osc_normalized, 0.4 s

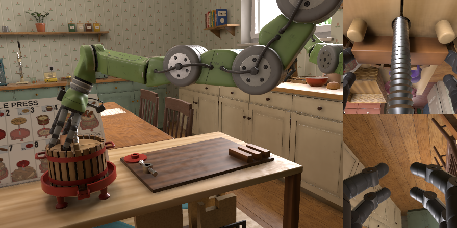R 548 -466 281, 36 -21 -91, 50 86 0, 26, tips 19 -21 146, 18 21 146, -18 21 147, -18 -21 146. L 640 528 185, 13 45 -88, -96 29 1, 107, tips 18 61 146, 18 -61 145, -18 -69 147, -18 69 146. Base. Camera -209 774 413, 77 -60 -21, -62 -78 -4

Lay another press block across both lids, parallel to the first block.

[0.000, 0.000, 0.000, 0.000, 0.000, 0.000, 0.59, 0.000, 0.000, 0.000, 0.000, 0.000, 0.000, 0.000, 0.000, 0.000, 0.000, 0.000, 0.000, -0.025, -0.093, 0.176, 0.000, 0.000, 0.000, -0.85, 0.000, 0.031, 0.004, 0.000, -0.045, -0.001, 0.000, -0.002, -0.001, 0.000, 0.002, -0.001, 0.000, 0.000, 0.000]
